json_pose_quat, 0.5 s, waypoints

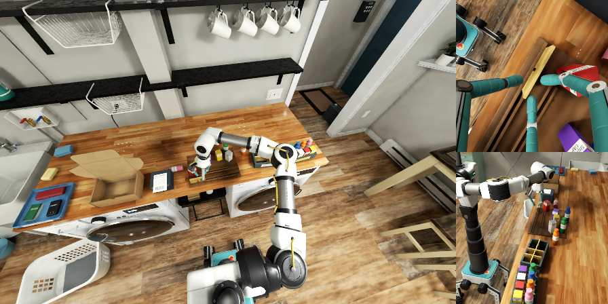R 513 69 1107, -2 21 -98, 100 6 0, 29, tips 0 -21 200, 18 11 200, -18 11 200. Camera 59 -19 1936, 59 -10 -80, -18 -98 0
{"arm": {"position": [0.513, 0.069, 1.107], "rotation": [0.077, -0.683, -0.723, -0.070], "gripper": 0.029, "thumb": [0.000, -0.021, 0.200], "index": [0.018, 0.011, 0.200], "middle": [-0.018, 0.011, 0.200]}}

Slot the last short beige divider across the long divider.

{"arm": {"position": [0.513, 0.069, 1.090], "gripper": 0.031, "thumb": [0.000, -0.022, 0.200], "index": [0.019, 0.011, 0.200], "middle": [-0.019, 0.011, 0.200]}}
